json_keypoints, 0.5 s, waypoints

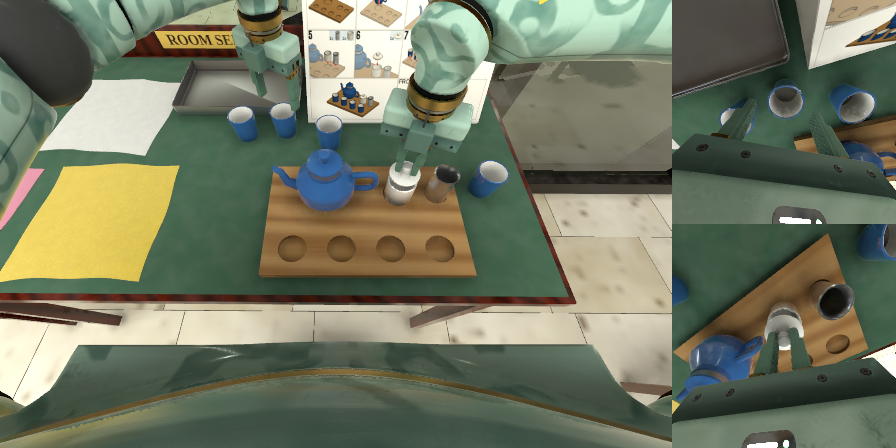R 455 -125 924, 0 -1 -100, -34 -94 1, 17. L 646 121 917, 0 1 -100, -50 -87 -1, 75. Base. Head 0 63. Camera 164 0 1271, 45 0 -89, 0 -100 0
{"right": {"points": [454.9, -124.5, 1043.9, 460.9, -107.9, 923.8, 448.3, -142.3, 924.0]}, "left": {"points": [645.1, 120.2, 1036.8, 621.8, 80.4, 916.2, 669.3, 162.6, 917.3]}, "base": [0.0, 0.0, 0.000], "head": [-0.001, 1.099]}

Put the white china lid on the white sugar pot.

{"right": {"points": [454.9, -124.7, 1032.9, 460.1, -110.4, 912.8, 449.1, -140.4, 913.0]}, "left": {"points": [646.3, 116.7, 1014.2, 621.9, 76.9, 893.9, 669.4, 159.2, 894.6]}}
